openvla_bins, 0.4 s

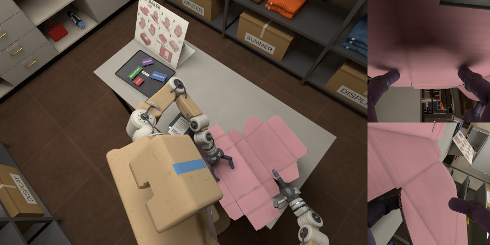R 419 230 990, -33 -69 64, -49 -46 -74, 50, tips 0 -34 134, 0 32 131. L 211 255 1083, 51 79 35, 79 -59 18, 79, tips 0 48 146, 0 -48 146. Base. Camera 1125, -9 -40 -91

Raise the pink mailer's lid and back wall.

96 144 114 164 146 106 94 128 129 129 128 128 128 128 128 128 128 128 128 159 128 128 128 128 128 128 128 128 128
